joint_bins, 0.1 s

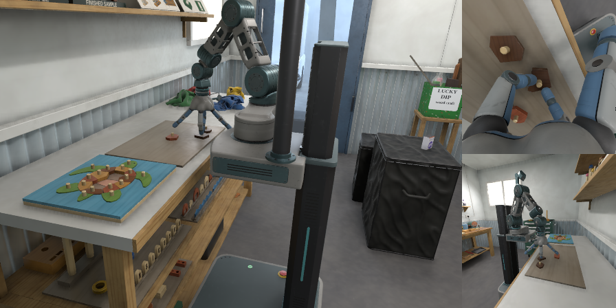R joints 87 -66 22 126 0 31 -125, 360 -280 845, 0 0 -100, -24 97 0, 20, tips 0 -19 158, 124 0 138, 0 20 158, -124 0 139. Torso joints 592. Base. Camera -183 1101 1309, 26 -89 -36, -96 -29 3

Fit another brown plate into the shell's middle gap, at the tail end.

128 128 129 128 128 128 128 20 128 131 129 128 128 128 128 126 128 128 128 128 128 128 128 128
